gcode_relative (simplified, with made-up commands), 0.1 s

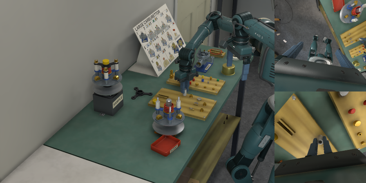R 358 -360 47, 0 0 -100, -93 -38 0, 18. L 340 93 393, 0 0 -100, 0 -100 0, 110. Base. Camera 1136 1393 1198, -24 -82 -52, -96 29 -2

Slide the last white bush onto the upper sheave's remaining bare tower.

T1 G91 G1 X0.7 Y1.2 Z4.5 A0.0 B0.0 C0.0 S11.3
